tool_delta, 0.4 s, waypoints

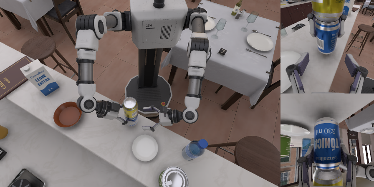R -34 728 290, 82 58 -1, 1 1 100, 60. L 25 763 288, -93 35 6, 6 0 100, 87. Camera 818, 1 87 49, 100 -1 0

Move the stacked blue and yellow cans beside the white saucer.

R514501510499500501490 L500500500
